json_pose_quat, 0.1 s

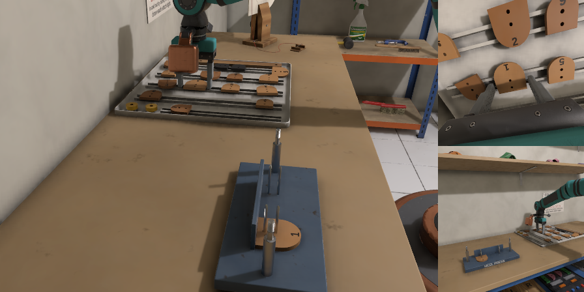R 845 -65 826, 0 0 -100, -100 -2 0, 70. Camera 589 957 1213, 16 -86 -48, -98 -18 1
{"arm": {"position": [0.845, -0.065, 0.826], "rotation": [0.001, -0.715, 0.699, 0.001], "gripper": 0.070}}

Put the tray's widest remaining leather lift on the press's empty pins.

{"arm": {"position": [0.845, -0.065, 0.827], "gripper": 0.054}}
